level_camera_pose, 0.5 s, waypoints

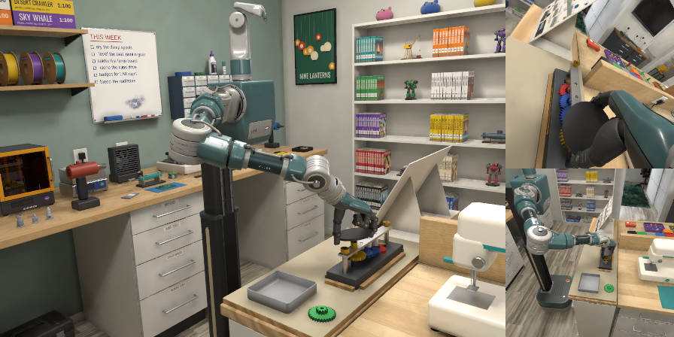R 249 417 1075, 6 100 4, 94 -7 35, 85, tips 16 -3 125, 24 100 125, 6 94 125, -10 42 56, -22 42 51. Base. Camera 550, -1 20 98, 100 5 0
R562604519506600504594493535085t500500500i500500500m500500500r500500500l500500500 B500500500

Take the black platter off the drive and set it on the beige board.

R562604519509600504593490534070t502542498i497472502m501486499
